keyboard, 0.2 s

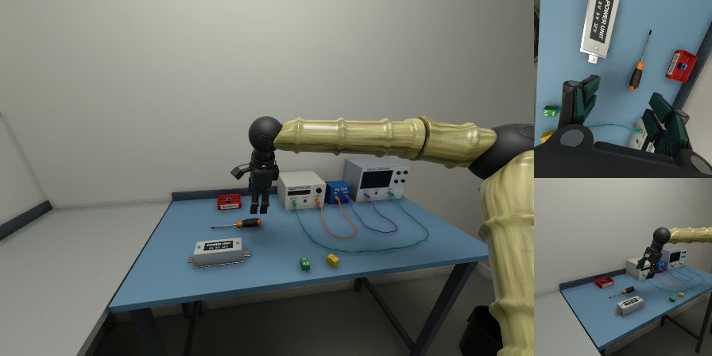R -32 300 538, -13 94 31, -13 -32 94, 80. Base. Camera 482, 0 39 92, 100 0 0

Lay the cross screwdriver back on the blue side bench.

> d1 r1 s2
